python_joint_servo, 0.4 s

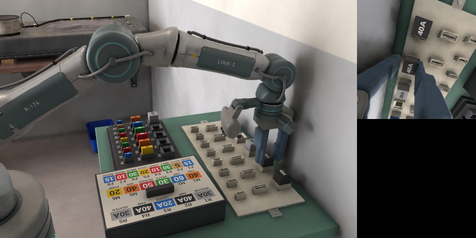R joints -4 54 51 0 75 -97, 754 45 842, -1 0 -100, -98 -18 1, 37. Torso joints 20. Base. Camera 450 -644 1336, 10 88 -46, 99 -11 0
arm.servo_j([-0.062, 0.938, 0.898, -0.002, 1.308, -1.688])
arm.gripper.move(0.037)
torso.move(0.020)
base.move(0.000, 0.000, 0.000)

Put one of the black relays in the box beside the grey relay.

arm.servo_j([-0.062, 0.940, 0.892, -0.002, 1.313, -1.688])
arm.gripper.move(0.000)
